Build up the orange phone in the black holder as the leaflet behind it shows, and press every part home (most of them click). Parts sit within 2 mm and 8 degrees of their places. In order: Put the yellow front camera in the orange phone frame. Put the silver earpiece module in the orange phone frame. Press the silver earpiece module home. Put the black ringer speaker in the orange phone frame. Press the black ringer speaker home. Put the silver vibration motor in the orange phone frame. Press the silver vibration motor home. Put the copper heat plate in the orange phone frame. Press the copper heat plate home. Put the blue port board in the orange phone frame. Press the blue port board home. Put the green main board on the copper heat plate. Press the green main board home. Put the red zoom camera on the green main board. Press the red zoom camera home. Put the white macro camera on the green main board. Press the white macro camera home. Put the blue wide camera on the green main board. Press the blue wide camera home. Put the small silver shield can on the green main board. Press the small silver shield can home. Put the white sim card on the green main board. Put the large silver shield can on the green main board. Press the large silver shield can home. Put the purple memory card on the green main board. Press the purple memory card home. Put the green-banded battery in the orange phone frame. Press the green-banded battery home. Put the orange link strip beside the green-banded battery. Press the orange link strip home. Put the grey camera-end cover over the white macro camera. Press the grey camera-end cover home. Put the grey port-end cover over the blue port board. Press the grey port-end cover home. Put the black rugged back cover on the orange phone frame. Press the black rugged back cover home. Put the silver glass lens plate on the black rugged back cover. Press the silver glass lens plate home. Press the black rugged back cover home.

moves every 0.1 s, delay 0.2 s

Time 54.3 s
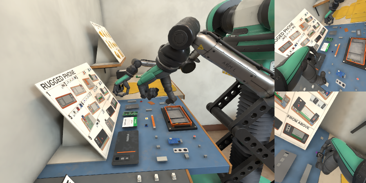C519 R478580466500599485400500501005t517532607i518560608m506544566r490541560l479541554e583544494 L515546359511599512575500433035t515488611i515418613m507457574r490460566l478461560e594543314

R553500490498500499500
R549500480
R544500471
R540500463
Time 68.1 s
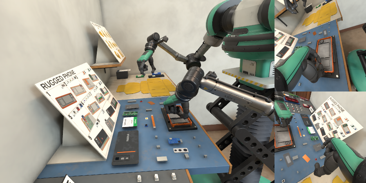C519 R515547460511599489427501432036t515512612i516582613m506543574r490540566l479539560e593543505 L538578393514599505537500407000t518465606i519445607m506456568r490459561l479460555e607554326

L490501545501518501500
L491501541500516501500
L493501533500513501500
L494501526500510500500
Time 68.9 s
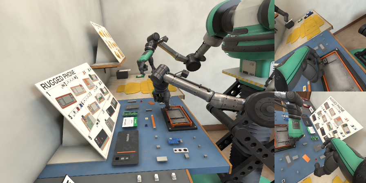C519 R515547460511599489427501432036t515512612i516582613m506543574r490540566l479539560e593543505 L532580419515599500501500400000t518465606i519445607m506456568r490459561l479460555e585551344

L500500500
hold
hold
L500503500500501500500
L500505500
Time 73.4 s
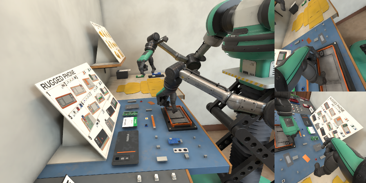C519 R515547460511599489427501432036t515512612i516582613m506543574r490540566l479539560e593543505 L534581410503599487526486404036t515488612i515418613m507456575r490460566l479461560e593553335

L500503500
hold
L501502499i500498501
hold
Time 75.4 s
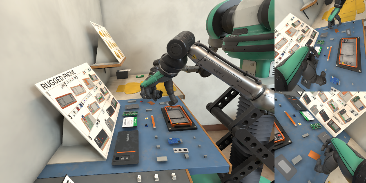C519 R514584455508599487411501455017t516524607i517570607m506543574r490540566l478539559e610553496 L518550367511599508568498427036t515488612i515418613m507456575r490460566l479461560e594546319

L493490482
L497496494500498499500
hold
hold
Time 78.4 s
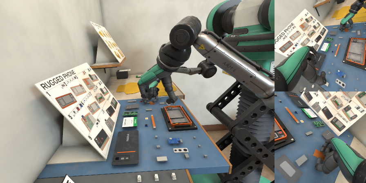C519 R515590452506599487410500456012t517527606i517564608m506543574r490540566l478539559e612554495 L515545359510599512575500434036t515488612i515418613m507456575r490460566l479461560e594544316

Rt500503500i500497499m500500497
R500497500m500500497r500500497l500500497
R500494500
R500491500m500500497r500501497l500501498
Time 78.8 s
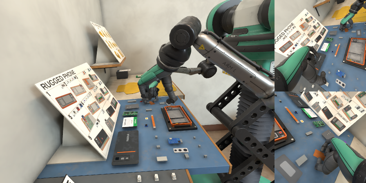C519 R516590452507599487410500456011t517528606i517565608m506543570r490540562l479539556e613554495 L515545359510599512575500434036t515488612i515418613m507456575r490460566l479461560e594544316

R500490500t500501499
R500488500
R500487500r500501500
R500491500i500497499
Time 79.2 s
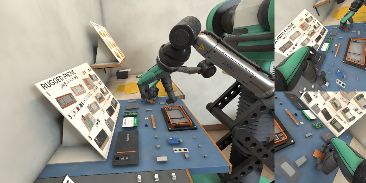C519 R516586452507599487410500456011t518528607i518565608m506543568r490541560l479540554e612554495 L515545359510599512575500434036t515488612i515418613m507456575r490460566l479461560e594544316

hold
hold
hold
R502494495500496500500
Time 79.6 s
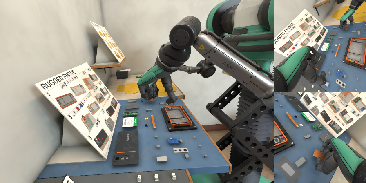C519 R516584452507599487410500456011t518528606i517565608m506543567r490542560l479540554e611553495 L515545359510599512575500434036t515488612i515418613m507456575r490460566l479461560e594544316

R504490488499491499500
R508490478499486499500
R511495470500483499500
R514498464500481500500
R514499462499480500500
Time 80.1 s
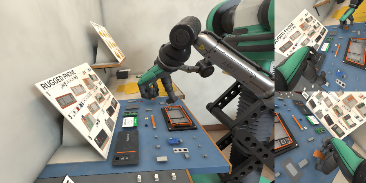C519 R518581446509599487417501444011t518528606i517565608m506543567r490542560l479540554e608553496 L515545359510599512575500434036t515488612i515418613m507456575r490460566l479461560e594544316

R514499462499480499500
R514499463500480499500e485502487
R514499462500480499500
R514500462499480499500
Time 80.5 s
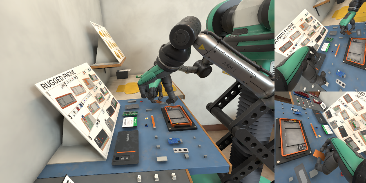C519 R524580431514599490436501423011t518528606i517565608m506543567r490542560l479540554e602553492 L515545359510599512575500434036t515488612i515418613m507456575r490460566l479461560e594544316

R514500462499481499500
R514499463500481499500
R515499463500480499500
R514499463500480499500
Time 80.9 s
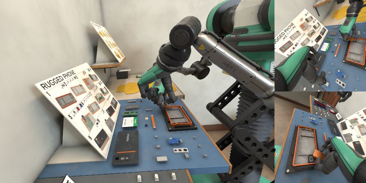C519 R531581416517598494460502408011t518528606i517565608m506543567r490542560l479540554e595553486 L515546359510599512575500434036t515488612i515418613m507456575r490460566l479461560e594544316

R514500463499481499500
R513499464499482500500
R512500469500484500500e483496484
R510501475500487500500e482493491
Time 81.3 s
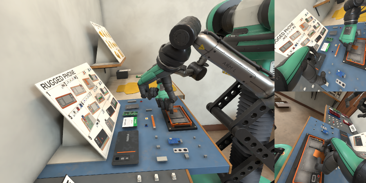C519 R537581401520598499487502401011t518528606i517565608m506543567r490542560l479540554e588553477 L515546359510599512575500434036t515488612i515418613m507456575r490460566l479461560e594544316

R507504484500492499500e487494498
R504505490e493496501
R502504496
hold
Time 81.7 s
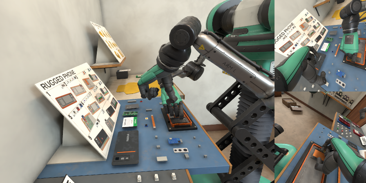C519 R541582392520598503503502400011t518528606i517565608m506543567r490542560l479540554e582550475 L515546359511599512575500434036t515488612i515418613m507456575r490460566l479461560e594544316

hold
R500500500
hold
R499503500
R498506500499500500500
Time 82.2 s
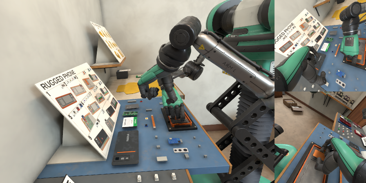C519 R541583392520598502502502400011t518528606i517565608m506543567r490542560l479540554e582550475 L515545359510599512575500434036t515488612i515418613m507456575r490460566l479461560e594544316

R499507500
R499505501499501500500
hold
hold
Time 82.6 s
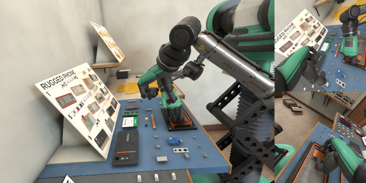C519 R541585392520598501502501400011t518528606i517565608m506543567r490542560l479540554e583551475 L515546359511599512575500434036t515488612i515418613m507456575r490460566l479461560e594544316

R500500500
hold
Ri500498499
Ri500499500
Rt500499500i500501500
Rt500498500i500502500
Rt500497500i500503500
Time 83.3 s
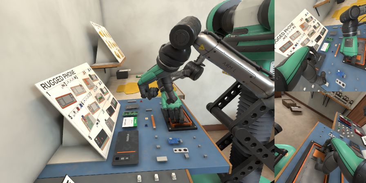C519 R540585392520598501501501400011t518528606i517565608m506543567r490542560l479540554e583551475 L515545359510599512575500434036t515488612i515418613m507456575r490460566l479461560e594544316

hold
Rt499498500
Rt499498500i499502500
hold
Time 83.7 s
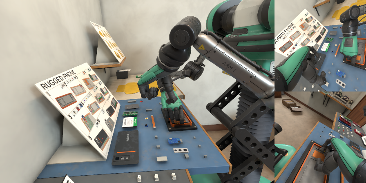C519 R540585392520598501501501400016t517525606i517568608m506543567r490542560l479540554e583551475 L515545359510599512575500434036t515488612i515418613m507456575r490460566l479461560e594544316

R500498500
R500496500
R500494500t501501500m500500501r500500501l500500501
R500493500t500501500m500500504r500500502l500500502
R500494500m500500505l500500503
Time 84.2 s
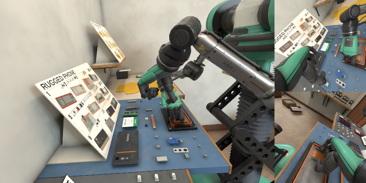C519 R540584392520598501501501400017t517524606i517569608m506543568r490542560l479540554e583550475 L515546359511599512575500434036t515488612i515418613m507456575r490460566l479461560e594544316

Rm500500505r500500502
Rr500500502l500500502
Rl500500502
R501500501500500501500t500497500i500503500r500500502
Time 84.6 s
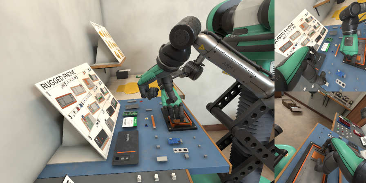C519 R540582392520598501501501400016t517525606i517569608m506543574r490542563l478540558e582550475 L515545359510599512575500434036t515488612i515418613m507456575r490460566l479461560e594544316

R501499507503499505500t499492501i499508500
R501499514506499509500t498487506i498512505r500499501l501499501
R502499517507499511500t498490505r500499501
R502500516507500510500
R502502512506500508500
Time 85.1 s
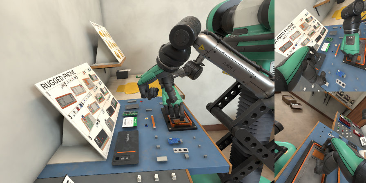C519 R540582396512599506502506400031t516515610i515579611m506543574r490541565l479539559e583550479 L515546359511599512575500434036t515488612i515418613m507456575r490460566l479461560e594544316

R501503507505499506500
R501503504503499504500
hold
hold
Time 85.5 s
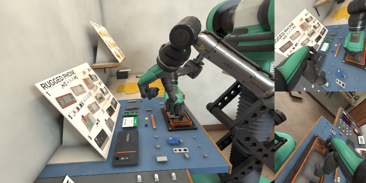C519 R540583400501599514502514401036t515512611i515581613m506543574r490540566l479539560e584550483 L515545359511599512575500434036t515488612i515418613m507456575r490460566l479461560e594544316

hold
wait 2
R500501500
R500502500
R500503500
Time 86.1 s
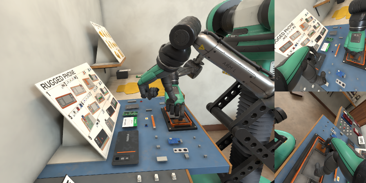C519 R540583400500599514502514401036t515512611i515581613m506543574r490541566l479539560e584550483 L515545359510599512575500434036t515488612i515418613m507456575r490460566l479461560e594544316

R500503500
R501504500
hold
Ri500502501
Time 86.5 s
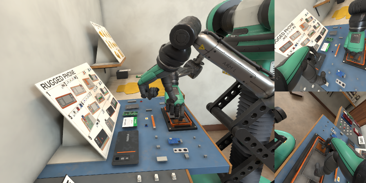C519 R540584400500599513502513401035t515512611i515580612m506543574r490541566l479539560e585550483 L515545359510599512575500434036t515488612i515418613m507456575r490460566l479461560e594544316

R500502501
Ri500503502
hold
Ri500504502
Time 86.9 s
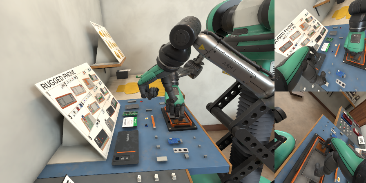C519 R540584400500599513502513401035t515512611i515580612m506543574r490541566l479539560e585550483 L515545359510599512575500434036t515488612i515418613m507456575r490460566l479461560e594544316

hold
hold
R500493502501502499500 L502509500500506500500t501496495i501503494
R499483504501504499500 L505518501500512500500t502491494i502509494
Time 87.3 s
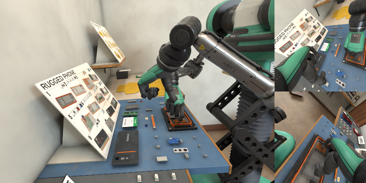C519 R540584400500599513502513401035t515512611i516581612m506543574r490541566l479539560e585550483 L515545359510599512575500434036t515488612i515418613m507456575r490460566l479461560e594544316

R495474513500508499500 L508525502500517500500t501497499i500501500
R490472524498512498500i500498499 L509526502500519500500t500498499i500501499m500500497r500500498l500500498
R485473536497515497500 L510527503500520500500t500497499i500505499m499500500r500500501l500501500
R482475544497517497500 L509527503501520501500t500498498i500503498r500500501
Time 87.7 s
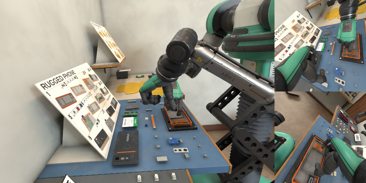C519 R538575405503599512492512401037t515512611i515584614m506543574r490541566l479539560e584549486 L518554359513599509559500419029t516483608i516422610m507456574r490460565l479461559e596545316

R481476548497518497500 L509528503501520500500t501496499i501504499m500500501l500500501
R481477549497519497500 L509528502500519500500t501497500i501503500e500502504
R481477549497519497500 L509528502500519500500
R481477549496518498500 L509528502500519500500t500502500i500501500
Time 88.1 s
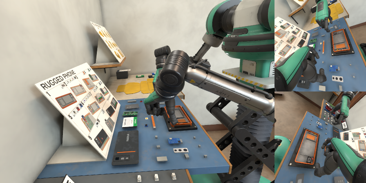C519 R530565423509599506467509406036t515512611i515582613m506543574r490541566l479539560e587546497 L521566360514599506535501406021t517478606i517428608m506456574r490460566l479461560e597546316

R481477549496518498500 L508527502500519500500t500499499i500503499m500500498r500500498l500500498
R481477549496518498500e508493517 L507525502500518500500t500501500i500501500m500501500r499500500l501500500
R481477549497518499500e507493514 L505521501500515500500t500498499i500502499m500500499r500500499l500500499
R482478547497517499500 L502516500500511500500t500499500i500499500m500500501r500500501l500500501
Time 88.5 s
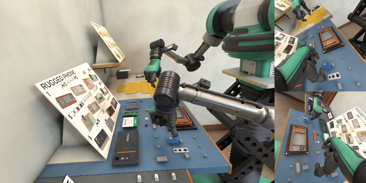C519 R522555442512599497444504417036t515512611i515582613m506543574r490541566l479539560e591542505 L525577361515599502508501400019t517478606i517431607m506456573r490460565l479461559e595546318

R485480540497515499500 L501509500500506500500
R489485532497512500500
R494491519499507500500
R497497507500503500500
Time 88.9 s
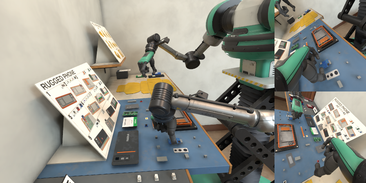C519 R515547459512599490428501431036t515512611i515582613m506543574r490541566l479539560e593539510 L525582361515599500498501400019t517477606i517430607m506456574r490460566l479461559e594546318

R499499500
hold
L500500500
L503503500
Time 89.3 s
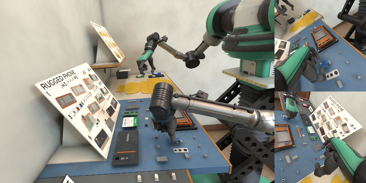C519 R514547460511599489426501433036t515512611i515582613m506543574r490541566l479539560e593539510 L525582361515599500498501400019t517477606i517430607m506456574r490460566l479461559e594546318

L506507499
L506509499499500501500
L504509499
L502508499
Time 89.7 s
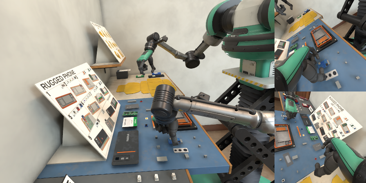C519 R515547460511599490426501432036t515512611i515582613m506543574r490541566l479539560e593539511 L527584361515599500498500400019t517477606i517430607m506456574r490460566l479461559e596546318

L501506499
L501503500
hold
hold
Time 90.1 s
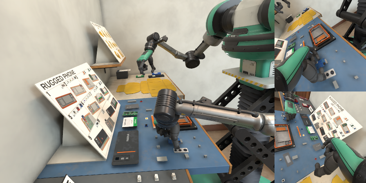C519 R515547460511599490426501432036t515512611i515582613m506543574r490541566l479539560e593539511 L528586361515599500498500400019t517477606i517430607m506456574r490460566l479461559e597546318

L500500500
Lt500498500i500502500
Lt500495500i500504500
hold
Lt501496500i501504500
Li501504500
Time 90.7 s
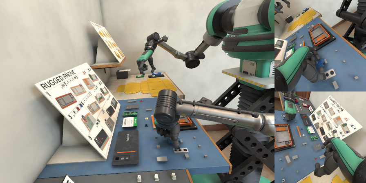C519 R515547460511599490426501432036t515512611i515582613m506543574r490541566l479539560e593539510 L528587361514599500498500400014t517474606i517433607m506456574r490460566l479461559e597547318

Lt500502500i500501500
Lt500500499i500502499m500500497r500500497l500500498
L500498500
L500495500t500497499i500503499m500500497r500500497l501500497
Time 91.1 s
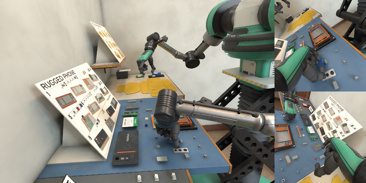C519 R515547460511599490426501432036t515512611i515582613m506543574r490541566l479539560e593539510 L528586361514599500498500400013t517474606i518435607m506456573r490460566l479461559e597547318

L500492500m500500497r500500497
L500490500m500500497r500500497l501499498
L500488500i501504499m500500497l500499498
L500488500m500500497r500499498
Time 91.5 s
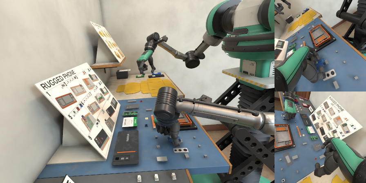C519 R515547460511599490426501432036t515512611i515582613m506543574r490541566l479539560e593539510 L528584361514599499498500400013t517473606i517434608m506456569r490460561l479461556e597546317

L500492500l500499498
hold
L500499500
hold
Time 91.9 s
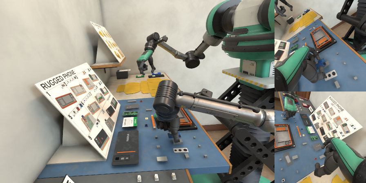C519 R515547460511599490426501432036t515512611i515582613m506543574r490541566l479539560e593539510 L528581361514599499498500400013t517473607i518434608m506456566r490459560l479459553e596546317

L501499501
L502495506
L504491513
L507491525501499500500
L511495535
L515499546
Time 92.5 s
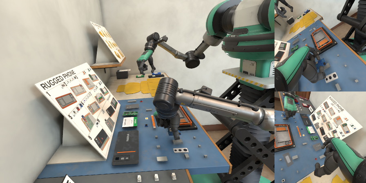C519 R515547460511599490426501432036t515512611i515582613m506543574r490541566l479539560e593539510 L528578365514599500498500400013t517473607i518434608m506456566r490459560l479459553e596546318

L516500552500500501500
L517500555501499501500e503512524
L517500555501499501500e503512526
L518501554501499501500e501511526
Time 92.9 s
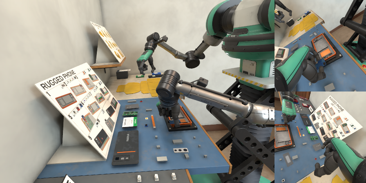C519 R515547460511599490426501432036t515512611i515582613m506543574r490541566l479539560e593539510 L534578384514599500499500400013t517473607i518434608m506456566r490459560l479459553e596551326

L517500553e500509525
L515500548501499501500e499507524
L512500542e499505522
L510501533500499501500e500504518
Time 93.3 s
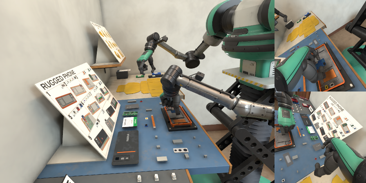C519 R515547460511599490426501432036t515512611i515582613m506543574r490541566l479539560e593539511 L540578406513599501500501400013t517473607i518434608m506456566r490459560l479459553e596554337

L508501525
L506503517
L504504511
L502503506
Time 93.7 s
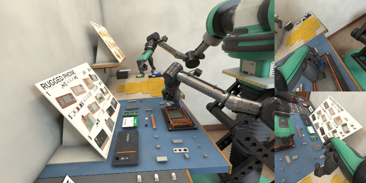C519 R515547460511599490426501432036t515512611i515582613m506543574r490541566l479539560e593539511 L543579419512599501502501400013t517473607i518434608m506456566r490459560l479459553e595555343

hold
hold
hold
hold
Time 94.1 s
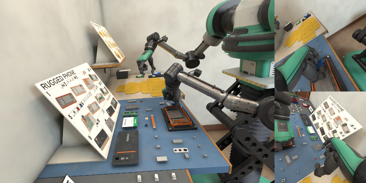C519 R515547460511599490426501432036t515512611i515582613m506543574r490541566l479539560e593539511 L544580421512599501502501400013t517473607i518434608m506456566r490459560l479459553e595556343

L500503499500501501500
L501506499
L501508499500501501500
L501506499500501501500
hold
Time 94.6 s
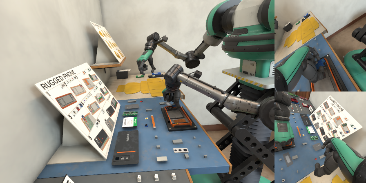C519 R515547460511599490426501432036t515512611i515582613m506543574r490541566l479539560e593539511 L544582421511599501500501400013t517473607i518434608m506456566r490459560l479459553e596556343

hold
L500500500
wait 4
L500499501
L500499501500499500500
hold
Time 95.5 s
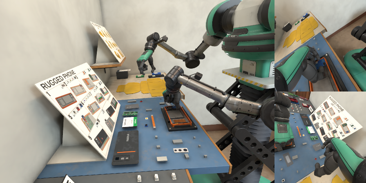C519 R515547460511599490426501432036t515512611i515582613m506543574r490541566l479539560e593539511 L544583420511599501500501400013t517473607i518434608m506456566r490459560l479459553e596556343

L500500500
hold
Lt500499499i500503498r500499499
Lt500499500i500501500r500499500
Lt500501500i500499500r500501500
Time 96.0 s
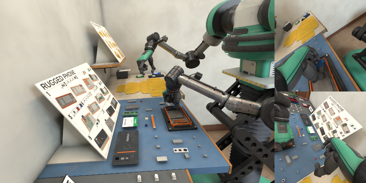C519 R515547460511599490426501432036t515512611i515582613m506543574r490541566l479539560e593539511 L544583421511599501501501400013t517473607i518434608m506456566r490459559l479459553e596556343

Lt500502500i500498500r500501501
Lt500503500i500497500
Li500497500m500500503r500500502l500501502
Lm500500506r500500504l500502503
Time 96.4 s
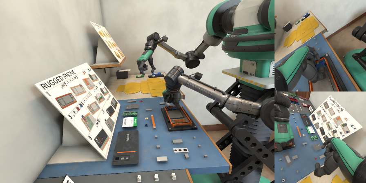C519 R515547460511599490426501432036t515512611i515582613m506543574r490541566l479539560e593539511 L544583421511599501501501400015t517475607i518433608m506456566r491460560l479459553e596556343

Li499499500m500500506r500500504l500502503
Lm500500505r499500504l501501503
L500498500t499500500l500500502
L500496500l500500502
